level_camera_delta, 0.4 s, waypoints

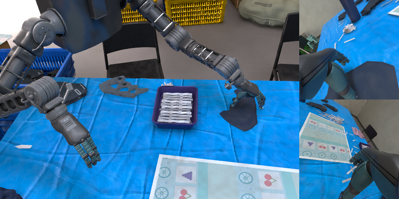R -264 687 560, 0 100 0, 73 0 -68, 96, tips 15 -12 123, 21 106 124, 4 106 125, -13 107 122. L 357 890 924, 0 100 0, -99 0 14, 96, tips 15 13 123, 23 -106 124, 7 -106 125, -10 -40 66. Camera 937, -6 66 75, 100 9 0

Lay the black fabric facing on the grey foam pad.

R500500501500500500500 L512502566500499499500t500499500m500499500r500500500
